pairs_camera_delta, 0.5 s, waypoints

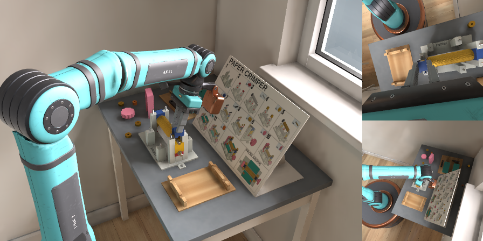R -11 19 1232, -28 88 39, -44 -47 76, 22. Camera 903, 0 -80 -60

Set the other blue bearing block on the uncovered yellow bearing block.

position x=+0 y=+21 z=+15 rotation rx=-0.4 ry=-0.1 rz=-0.3 grip=-22
